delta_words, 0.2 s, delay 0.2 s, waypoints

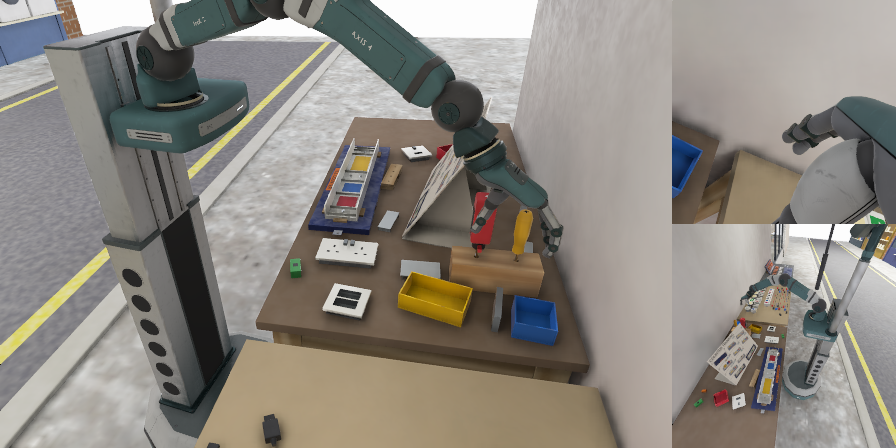R 279 429 615, 0 100 0, 85 0 -53, 96, tips 15 -12 123, 23 106 124, 7 106 126. Base. Camera 688, -2 54 84, 100 3 0

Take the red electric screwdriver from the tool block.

R tipaway 0t501500501i500500500m500501500 B499500502
